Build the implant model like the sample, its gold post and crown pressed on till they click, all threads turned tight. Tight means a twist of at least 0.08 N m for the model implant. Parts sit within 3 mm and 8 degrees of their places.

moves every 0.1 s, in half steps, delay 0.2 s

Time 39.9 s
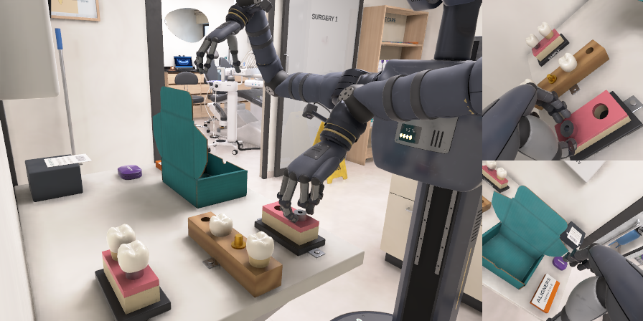C518 R487513504500600500421500439096t515488623i521606624m504606625r487607622l472604602e535526560 L530572396499600501574500567030t515476624i524431625m507431626r490459566l479461560e590506347

L502502498500486498500i500505500m500506500
Li500505500m500505500
L500500500t501496499i499502500m500502499
Lt501489497i499504499m499504498r500500498l500499498
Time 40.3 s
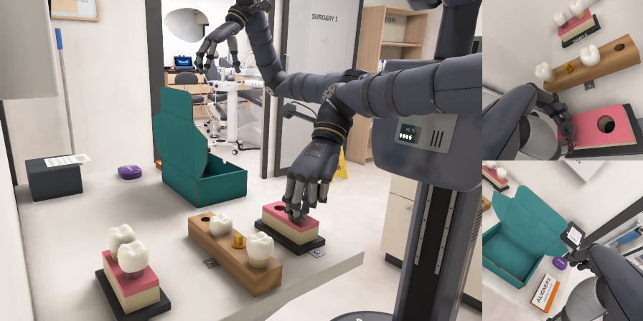C518 R488513504500600500421500439096t515488623i521606624m504606625r487607622l472604602e535526560 L530572396500600500558500582020t515472625i524436625m507437626r490459566l479461560e588507350

Lt502482494i498507497m499506496r500500497l501500497
L500500500500506500500t502481494i499508497m499507497e504490499
L498500498500528500500t502480494i499510497m500508497r500500497l501500497
L498498498500548502500i499511496r500500497
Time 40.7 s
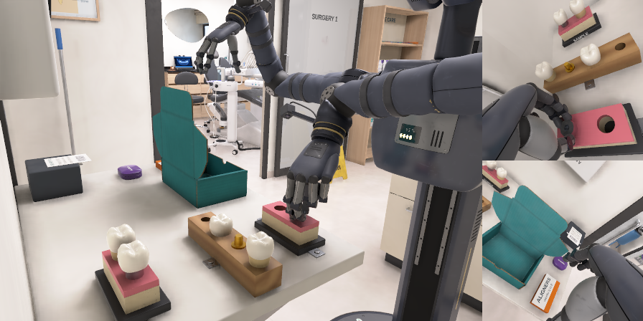C518 R487513504500600500421500439096t515488623i521606624m504606625r487607622l472604602e535526560 L530572396500600500559500581016t515469624i523437625m506440624r490459563l479461557e588506350

L498498500500556502500t503478493m500508497l500500498
L498500500500558500500r500500497l500500498
L498500500500560500500t502478492l500500498e542502461
L498500502500560500500i498511496m500506497r500500497l500499498
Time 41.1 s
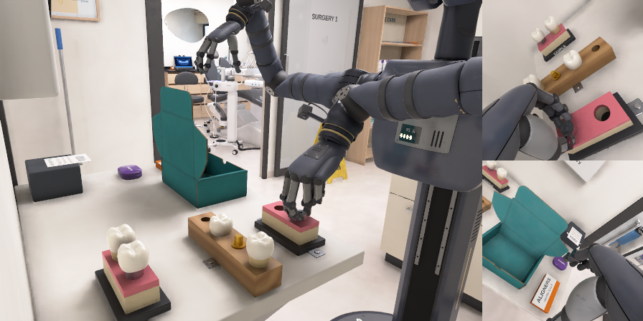C518 R488513504500600500421500439096t515488623i521606624m504606625r487607622l472604602e534526560 L530572396500600500585500552015t516470624i524438625m506441624r491460560l479461555e595506343

L500500502502560500500
L500500502502560500500t498478492i498512496r499499498l500499498
L499498504502558500500
L499498504500558500500e530506479
